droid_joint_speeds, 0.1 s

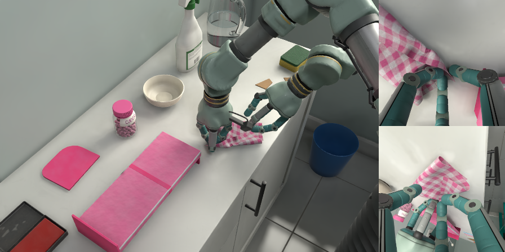R joints 79 -22 -88 66 -122 64 73, 423 366 847, 7 59 -81, -100 5 -5, 24, tips 0 -45 146, 7 4 146, -7 4 146. L joints 117 6 135 102 49 48 65, 419 473 813, -1 0 -100, -95 31 1, 8, tips 0 22 145, 7 -2 145, -6 -2 145. Torso joints 279. Camera -219 665 1593, 66 -13 -74, -19 -98 0

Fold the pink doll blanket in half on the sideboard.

[0.00, 0.00, 0.00, 0.00, 0.00, 0.00, 0.00, 0.84, 0.000, 0.000, 0.000, 0.000, 0.000, 0.000, 0.000, 0.000, 0.000, 0.00, 0.00, 0.00, 0.00, 0.00, 0.00, 0.00, 0.90, 0.000, 0.036, 0.001, 0.000, 0.000, 0.000, 0.000, 0.000, 0.000, 0.000]
